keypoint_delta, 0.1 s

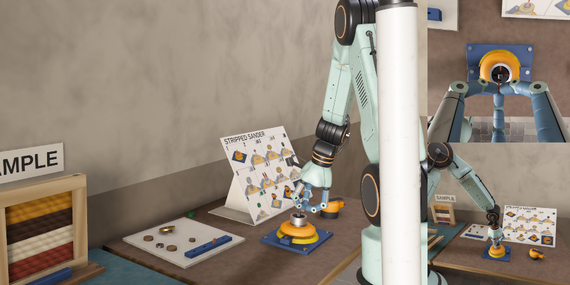R 279 418 1242, -21 97 16, 89 12 43, 1, tips 0 -9 133, 8 5 133, -6 4 132. Base. Camera 1365, 1 18 98, 100 -3 0

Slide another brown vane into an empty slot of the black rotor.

R501502500506500502498499499t500502499i497498498m501500500 B500500500
